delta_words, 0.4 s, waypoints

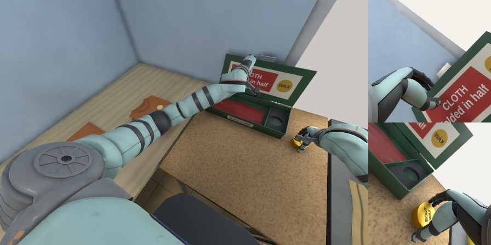R 435 524 261, 0 100 0, 53 0 85, 72, tips 12 -3 105, 18 82 106, 3 82 105. L 249 340 519, 38 70 61, -36 71 -60, 28, tips 13 -19 105, 17 -60 106, 4 -60 105. Base. Camera 548, -7 80 59, 100 8 0

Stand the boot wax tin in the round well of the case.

R right 0 close 22t500512500i500488500m500488500 L open 1t500500500 B500500500
